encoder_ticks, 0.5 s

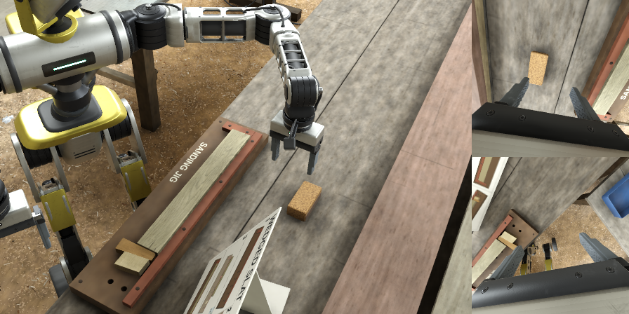R joints 112 41 -99 80 -74 98 -141, 504 -238 1057, 0 0 -100, 0 -100 0, 110. L joints 90 67 -86 91 90 -93 -35, 456 391 940, 0 0 -100, -86 -51 -1, 81. Torso joints 377. Base. Camera 1164 -173 1848, -61 35 -71, 49 87 1
3327,2513,919,2960,1203,3167,445,110,3070,2812,1064,3085,3069,987,1646,81,377,0,0,2048

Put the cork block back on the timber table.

3325,2514,918,2963,1202,3165,446,110,3113,2837,1067,3162,3100,944,1702,81,379,0,0,2048
